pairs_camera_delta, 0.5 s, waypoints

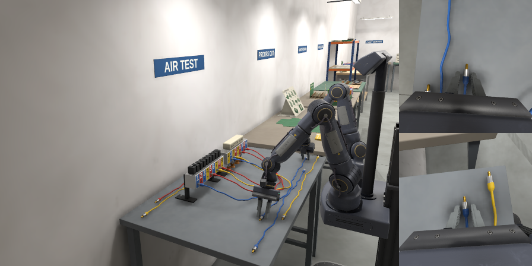R 695 161 2015, 26 76 59, 85 11 -52, 24. L 278 363 1359, -19 98 -9, -84 -11 53, 24. Base. Camera 746, -4 -96 -27

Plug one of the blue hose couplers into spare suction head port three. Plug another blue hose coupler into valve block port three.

R: position x=+0 y=+2 z=+1 rotation rx=-0.4 ry=+0.0 rz=+0.1 grip=-24 | L: position x=+0 y=+3 z=+1 grip=-24
